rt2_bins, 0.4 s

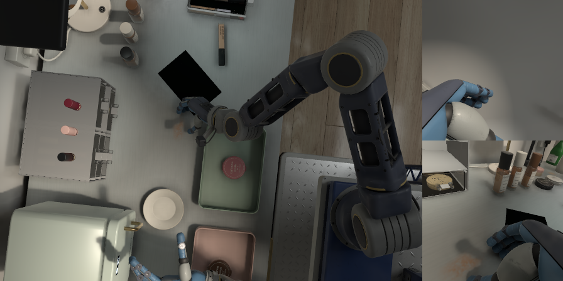R 661 -333 25, 42 39 -82, 52 -84 -13, 47, tips 13 10 105, 18 69 105, 3 70 105, -10 69 102. L 668 -50 377, 53 -84 15, -82 -55 -15, 81, tips 13 10 103, 18 -89 104, 3 -89 105, -11 -90 102. Camera 586 -232 1317, 0 -4 -100, -99 -11 0

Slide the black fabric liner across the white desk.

0 135 111 138 120 122 115 106 128 128 128 128 128 128 128 128 128 128 127 128 128 128 128 128 128 128 0 128 128 128 128 128 128 128 128 128 128 128 128
